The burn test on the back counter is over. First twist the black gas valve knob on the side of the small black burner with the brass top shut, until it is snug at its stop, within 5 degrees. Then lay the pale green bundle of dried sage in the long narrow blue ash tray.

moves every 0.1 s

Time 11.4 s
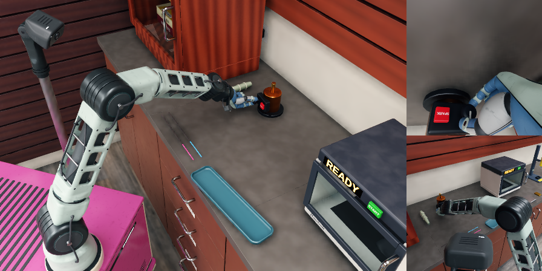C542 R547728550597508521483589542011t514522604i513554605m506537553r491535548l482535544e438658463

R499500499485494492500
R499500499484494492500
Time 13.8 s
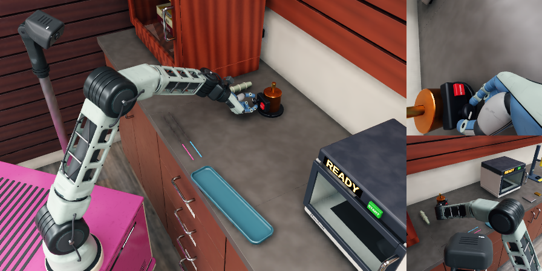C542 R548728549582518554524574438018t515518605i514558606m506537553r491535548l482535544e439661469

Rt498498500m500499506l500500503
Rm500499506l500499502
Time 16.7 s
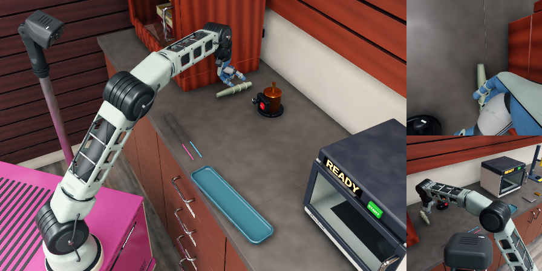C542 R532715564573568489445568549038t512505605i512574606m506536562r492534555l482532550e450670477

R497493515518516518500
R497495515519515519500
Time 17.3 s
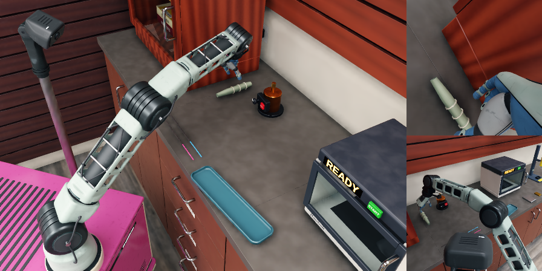C542 R529714573537593502446520582038t512505605i512574606m506536562r492534555l482532550e461677474

R500502505511505511500e508503493
R499502503506503507500
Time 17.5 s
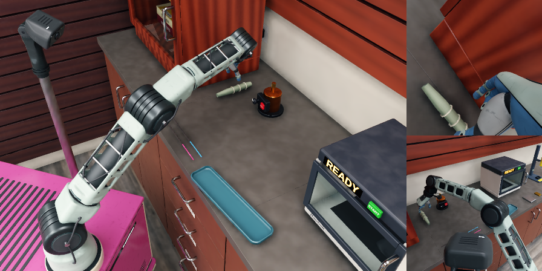C542 R529715575525596511449504586038t512505605i512574606m506536562r492534555l482532550e463678473

R499500502503501503500
hold
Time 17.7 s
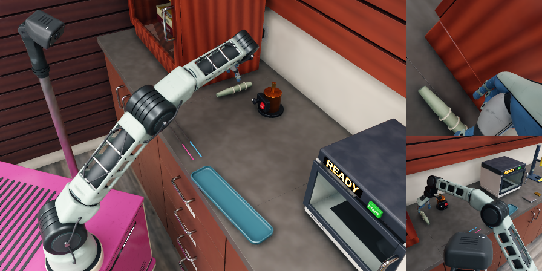C542 R529716576523597513450501586038t512505605i512574606m506536562r492534555l482532550e464679472

hold
R498499499500500500500
hold
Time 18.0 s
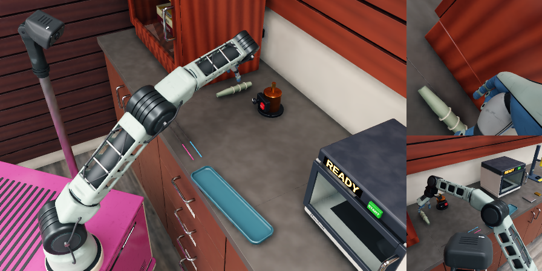C542 R529716576522597513450500586038t512505605i512574606m506536562r492534555l482532550e464679472

R499499500t500501500i500499500
R499503501t501504500i501498500
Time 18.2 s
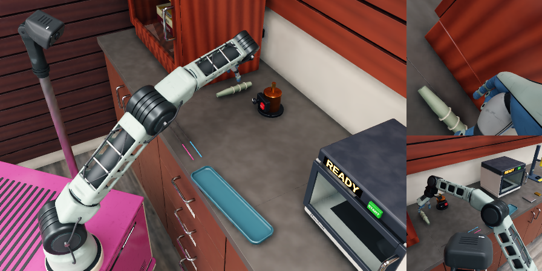C542 R529716576522597513450500586038t512505605i512574606m506536562r492534555l482532550e464679472

R499509503t500502500i500499500
R500517505500501500500t500502500i500499500
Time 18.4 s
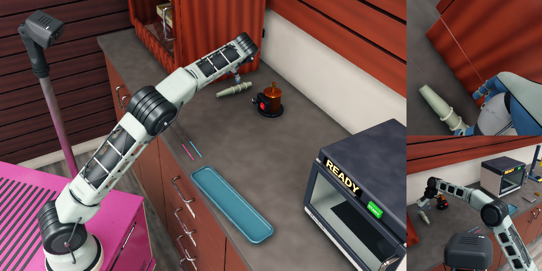C542 R529719577522597513450500586035t513507605i513573606m506536562r492534555l482532550e464679472

R501524506t500507500i500494500m500500498r500500499l500501499
R502525506t500502500i500497500m499500500r500500501l500501500
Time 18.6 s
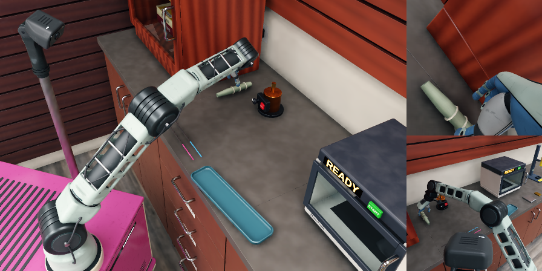C542 R530725578522597513450500587031t513510605i513570606m506536561r492534555l482533549e465680473

R503524505t500503500m500500501
R503520504t500499500i500500499r500500501l500500501
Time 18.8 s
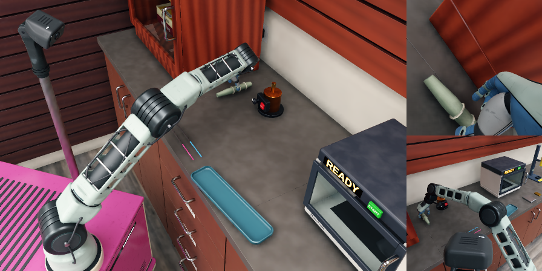C542 R531729579522597513450500587030t513510605i513569606m505536562r492533556l482533550e467682474

R503516502t500505499i500495499m500500499r500500499l501500500
R501510501t500502500i500498500m500501500r500500499
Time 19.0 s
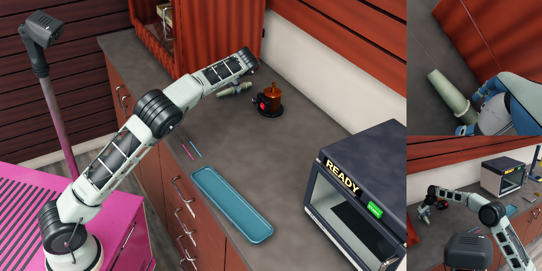C542 R532734580522597513450500587027t513512604i513567605m505536562r492534555l482533550e468684474

R500506500t500503500i500496500
R499502500t501509499i501491499m500500499r500501498l500500499
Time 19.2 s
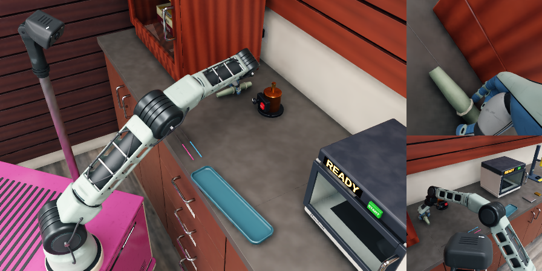C542 R532735580522597513450500587025t513514605i513565605m505537562r492534555l482533550e469684474

Rt500499500i500499500m500500501r500500501l500499500
Rt500498500r500500501
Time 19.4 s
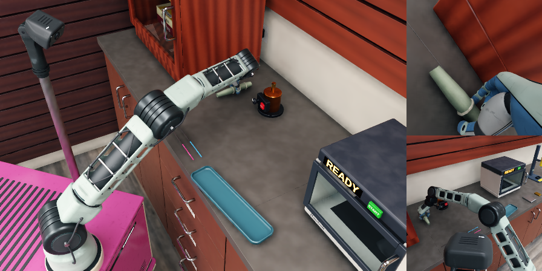C542 R532736580522597513450500587021t513516604i513562605m505537562r492534555l482533549e469684474

Rt499503501i499497501m500500501
Rt500504500i500495500
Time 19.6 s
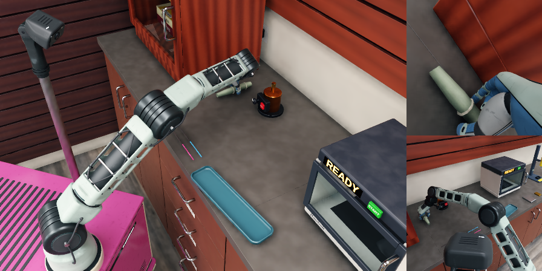C542 R532735580522597513450500587021t513516605i512562606m505537563r492534556l482532550e469684474

Rt500505500
Rt500506500i500494500
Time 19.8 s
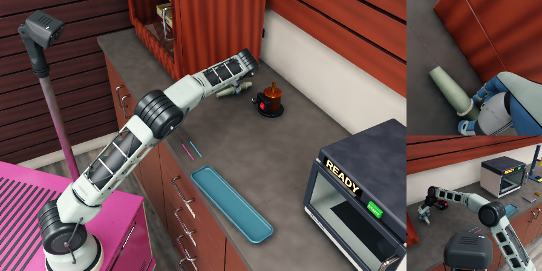C542 R532735580522597513450500587017t513519605i513559605m505537563r492534556l482532550e469684474

Ri500495500
Rt500501500i500499500
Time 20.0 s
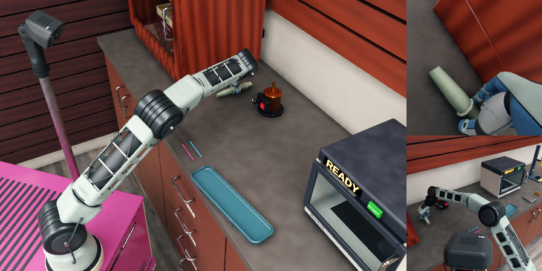C542 R532735580522597513450500587015t513520605i512558606m505537563r492534556l482532550e469684474

Rt500505498i501494498m500500499r500500499
Rt501511497i502488497m500500497r500500497l500501498
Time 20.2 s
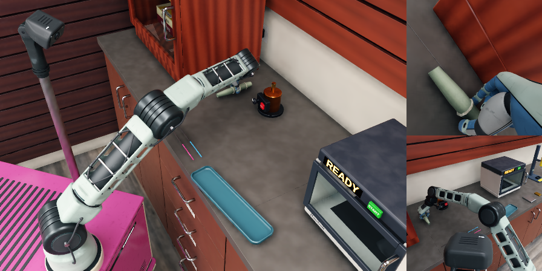C542 R532735580522597513450500587015t513520605i513557605m505537562r492534555l482532550e469684474

Rt501516496i502485496l501500498
Rt501515496m500500497l501500498
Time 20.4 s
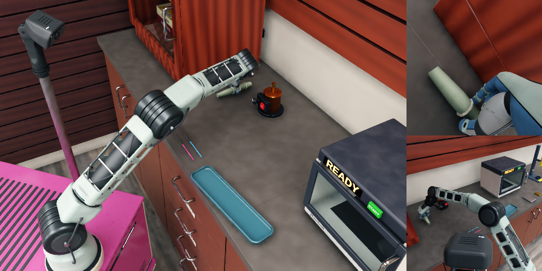C542 R532735580522597513450500587014t513521604i513556605m505537560r492534553l482533548e469684474

Rt502516496i502485496m500500497r500500498l501500498
Rr500500498
Rm500500497r500500498l500500498
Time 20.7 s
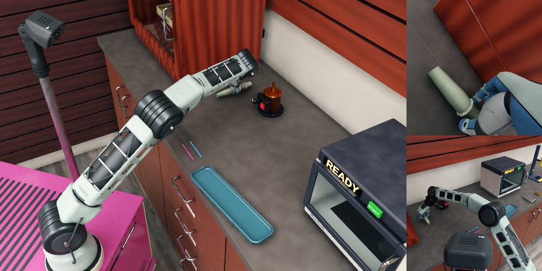C542 R532735580522597513450500587013t513521604i513557606m505537557r492533551l483533546e469684474

hold
Rm500500497r500500498l500500498
R499496500
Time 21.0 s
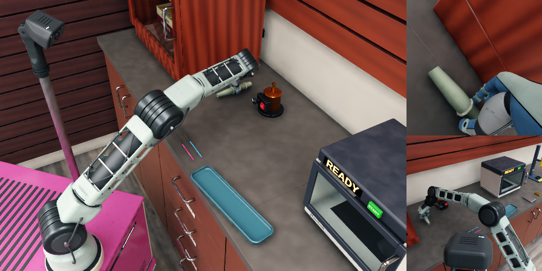C542 R532735580522597513450500587013t513521604i513557606m505537555r492533550l482533545e469684474

R499493500
R499486497500502500500m500501498r500501498l500501499
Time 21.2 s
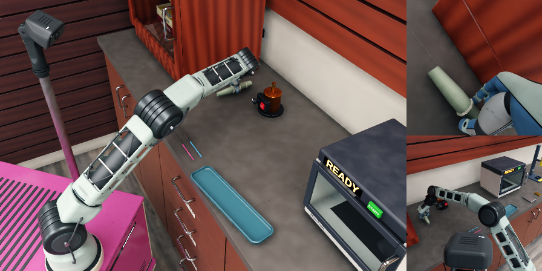C542 R532734580522597512451500587013t513521604i513557606m505537554r492533549l482533544e469684474

R498477494499503499500
R497469488498505499500
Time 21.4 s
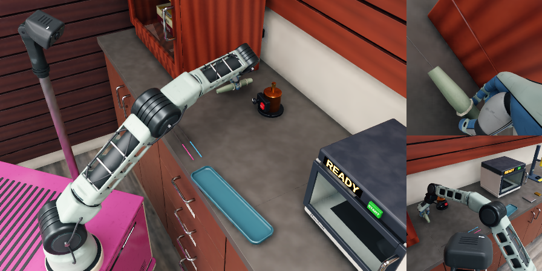C542 R532728578523597511453501588014t513521604i513557606m505538553r492534548l482534544e467682474

R496463480498508499500
R496463469498510499500
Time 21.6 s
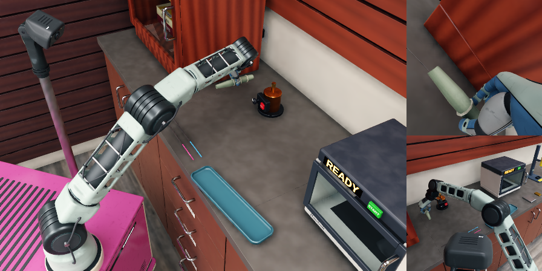C542 R531720573525597508459503591014t513521604i513557606m505538553r492534548l482534544e463678471

R494466461497511499500
R494471454497512499500
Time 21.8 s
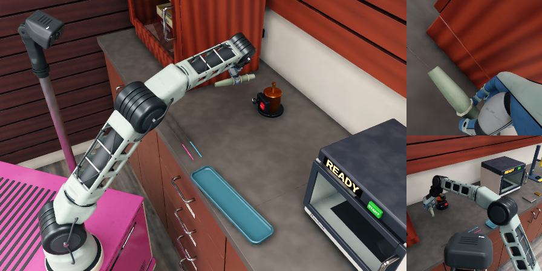C542 R530713564526597504468505594014t513521604i513557606m505538553r492534548l482534544e458671466

R493476451497513499500
R494481448497513499500
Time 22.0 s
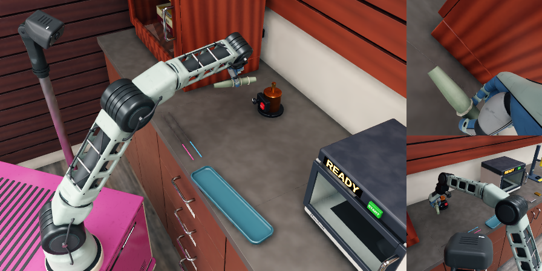C542 R530709553527596499477507597014t513521604i513557606m505538553r492534548l482534544e451664459

R493484448498513499500
R493487447498514499500
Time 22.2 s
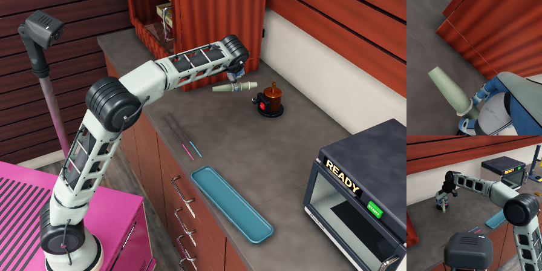C542 R529706541527596495488508599014t513521604i513557606m505538553r492534548l482534544e444658453

R493489447498514499500
R493491446498514499500
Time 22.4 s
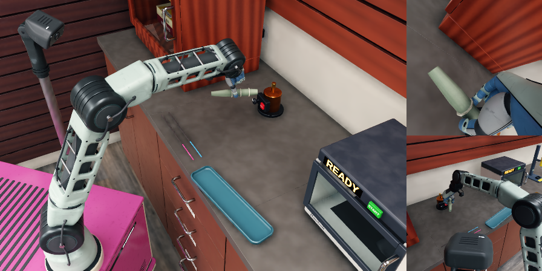C542 R528705532527596492496509599014t513521604i513557606m505538553r492534548l482534544e436654447

R493493446499514499500
R493495447499514500500
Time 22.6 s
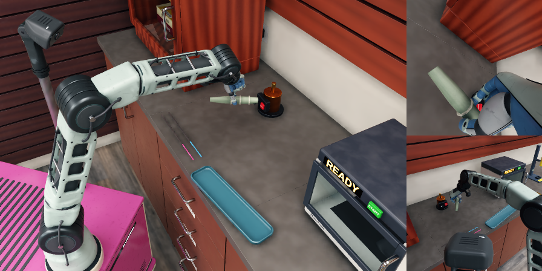C542 R527703517526596488509510599014t513521604i513557606m505538553r492534548l482534544e428650443

R494496445499515500500
R494497446499515499500
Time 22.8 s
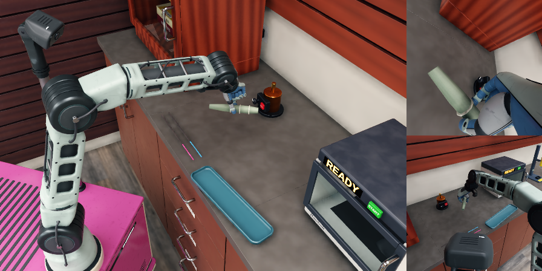C542 R527703507525596485518510598014t513521604i513557606m505538553r492534548l482534544e421648439

R493499446500515499500
R493500446501515499500
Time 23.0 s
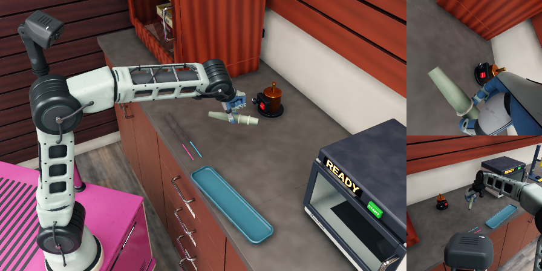C542 R525703492524596482532510594014t513521604i513557606m505538553r492534548l482534544e414646437

R494502445501515499500
R494504446500515499500
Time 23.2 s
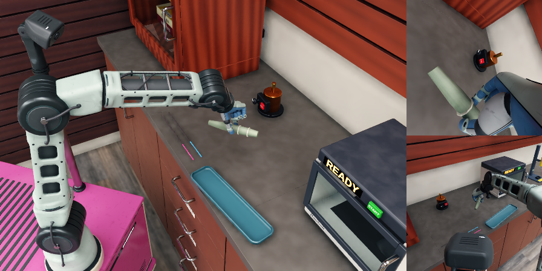C542 R525704480522596481542508590014t513521604i513557606m505538553r492534548l482534544e408645435

R493506446501516499500
R493508446502516499500
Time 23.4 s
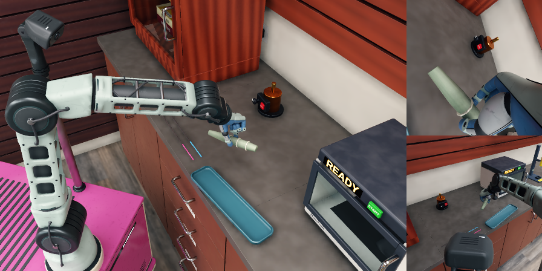C542 R524705468521596479553507584014t513521604i513557606m505538553r492534548l482534544e403644433

R494511448502515499500
R495516449502516499500
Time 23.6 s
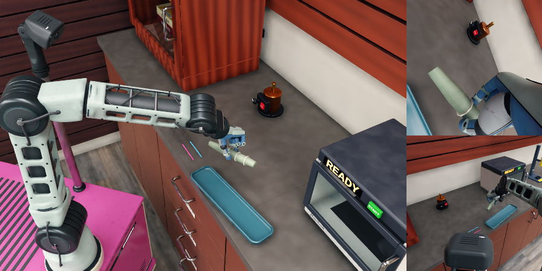C542 R523708456519596479563505578014t513521604i513557606m505538553r492534548l482534544e399644432

R495521453502516499500
R495524460502514499500
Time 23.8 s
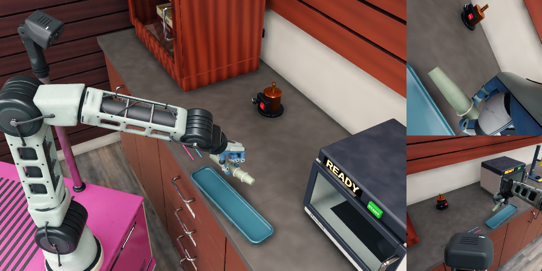C542 R523712448517596479570503572014t513521604i513557606m505538553r492534548l482534544e396644432

R495525468502513499500
R496522478502510499500
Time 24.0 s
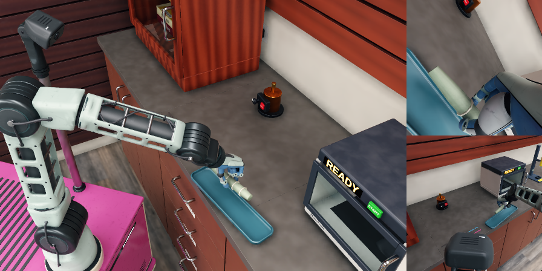C542 R522719440516597479578501563014t513521604i513557606m505538553r492534548l482534544e396644432

R498516488501506499500
R499509495500504499500
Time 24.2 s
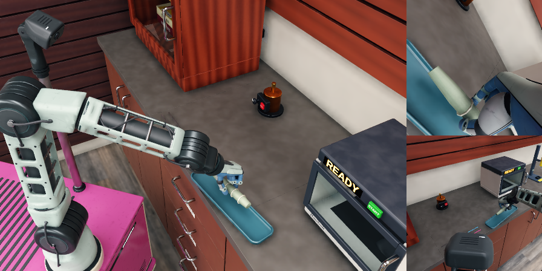C542 R522722437515597479580500560014t513521604i513557606m505538553r492534548l482534544e396644431

R499503499
hold
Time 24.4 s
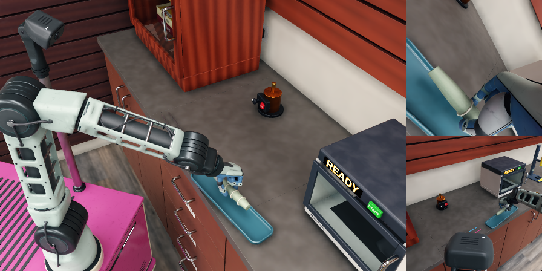C542 R522723437515597479581500559014t513521604i513557606m505538553r492534548l482534544e396644431

R499499500
hold
R500501501
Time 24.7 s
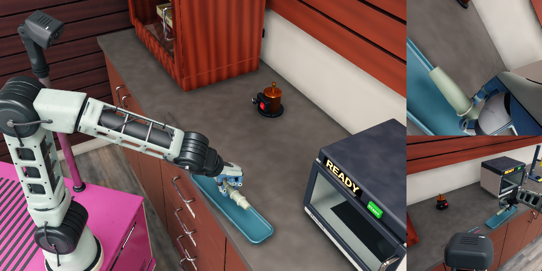C542 R522723437516597479581500559014t513521604i513557606m505538553r492534548l482534544e396644431

R500505501500499500500
R501511502
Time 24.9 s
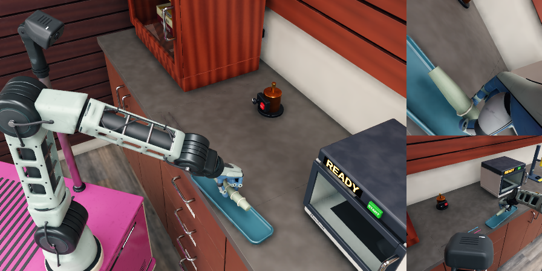C542 R522725437516597479580500560014t513521604i513557606m505538553r492534548l482534544e397644431

R502516502
R501518502
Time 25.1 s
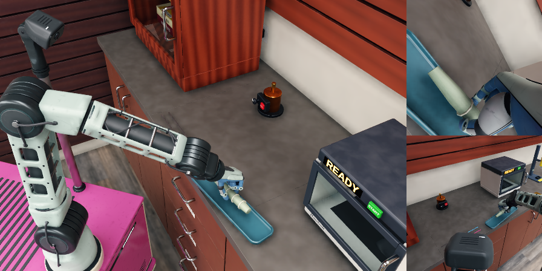C542 R523729438516597479580500560014t513521604i513557606m505538553r492534548l482534544e399644431

R500517501500499500500
R499512501
